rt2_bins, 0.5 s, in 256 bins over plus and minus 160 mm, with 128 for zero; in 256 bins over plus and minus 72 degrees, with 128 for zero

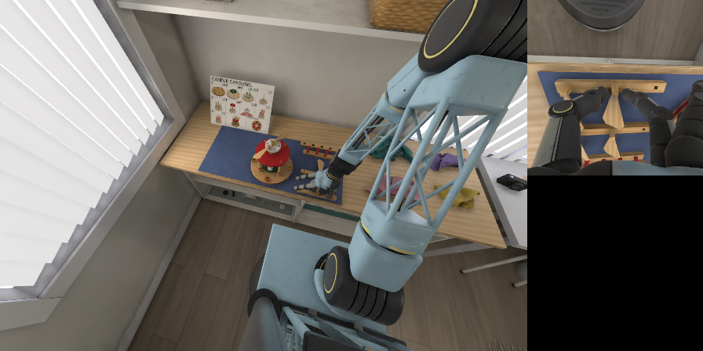R 471 48 55, 0 9 -100, 0 100 9, 21, tips 0 -24 176, 30 124 157, 0 21 178, -30 124 157. Base. Camera 5 221 899, 49 13 -86, 26 -96 0

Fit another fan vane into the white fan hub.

0 129 128 127 128 128 129 242 128 135 128 128 128 128 128 123 128 128 128 128 128 128 128
